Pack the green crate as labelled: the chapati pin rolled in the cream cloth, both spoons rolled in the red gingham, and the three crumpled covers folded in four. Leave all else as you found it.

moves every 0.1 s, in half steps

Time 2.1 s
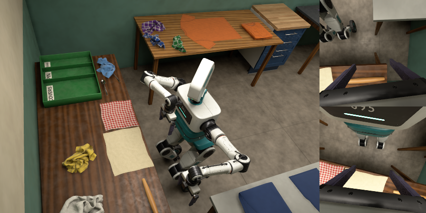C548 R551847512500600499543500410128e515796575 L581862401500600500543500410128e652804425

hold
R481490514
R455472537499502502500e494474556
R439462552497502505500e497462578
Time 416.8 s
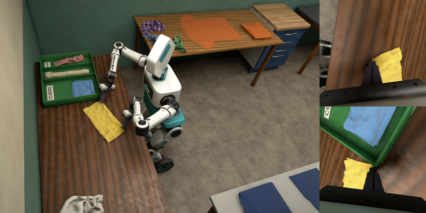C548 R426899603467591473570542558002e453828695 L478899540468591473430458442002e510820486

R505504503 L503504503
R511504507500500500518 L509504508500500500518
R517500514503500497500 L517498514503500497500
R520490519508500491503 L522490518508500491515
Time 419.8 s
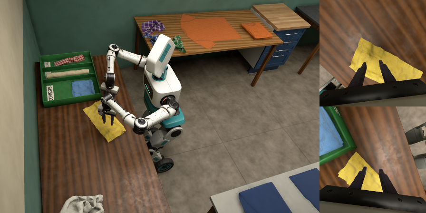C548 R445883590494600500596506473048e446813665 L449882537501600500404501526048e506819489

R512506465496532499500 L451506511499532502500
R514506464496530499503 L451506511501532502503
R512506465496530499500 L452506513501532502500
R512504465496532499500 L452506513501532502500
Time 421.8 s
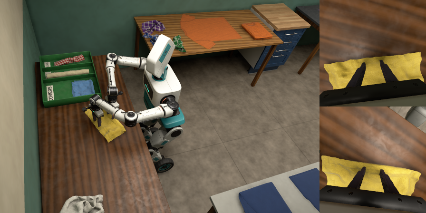C548 R451900568492600494564500423054e445820645 L428900548500600500435500576054e492829509

R500512500 L500514500
R500508500 L500510500
R500508500 L500508500
R500510500 L500508500
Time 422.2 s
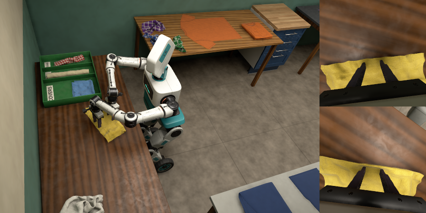C548 R451902568492599494564500424054e444821645 L428902548500600500435500576054e492831509

R500510500 L500508500
R501510502
R501510502500500500500
hold
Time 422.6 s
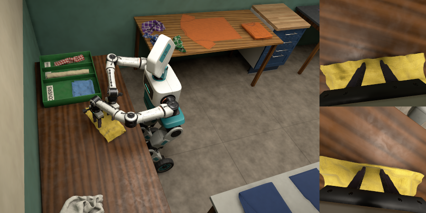C548 R451902567492599493565500424054e444821645 L428903548500600500435500576054e492831509

hold
R501510502500500500494 L500506500500500500494
hold
hold
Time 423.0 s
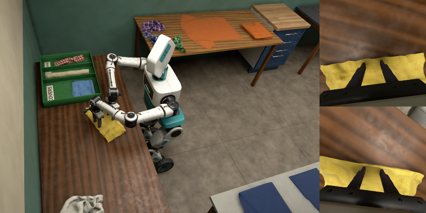C548 R451902567491599493565500424049e444821645 L428903548499600499435500576054e492831509

hold
hold
hold
R501510502502500499496 L500506500502500499496
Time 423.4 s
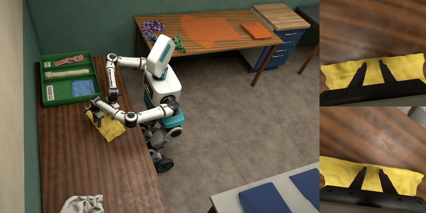C548 R451902567491599493565500424044e444821645 L428903548499600500435500576044e492831509

hold
hold
hold
R501510502500500500495 L500506500499500498495
hold
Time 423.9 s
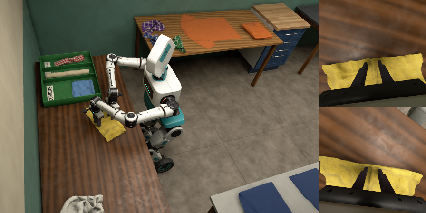C548 R451902567491599493565500424039e444821645 L428903548500600500435500576039e492831509

hold
hold
R501510502501500498495 L500506500500500500496
hold
